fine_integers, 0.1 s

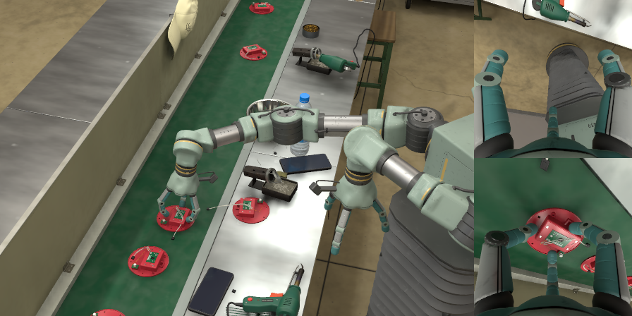R 620 -542 27, 15 -2 -99, 65 76 9, 58, tips 0 -36 146, 33 18 146, -32 17 146. L 427 -37 309, 0 0 -100, 0 -100 0, 142, tips 0 82 147, 71 -41 147, -71 -41 147. Camera 1230 785 1402, -40 -67 -63, -86 50 2
62047,-54219,2676,10396,28034,572,5764,0,-3629,14618,3309,1802,14556,-3230,1699,14601,42676,-3653,30918,-31404,-33,33,14210,0,8202,14656,7110,-4103,14653,-7108,-4105,14653

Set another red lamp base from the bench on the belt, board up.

62988,-55499,2579,10203,27567,569,5604,0,-3662,14614,3013,1906,14640,-3272,1740,14597,42686,-3711,30916,-31408,-21,8,14210,0,8202,14656,7110,-4103,14653,-7108,-4105,14653
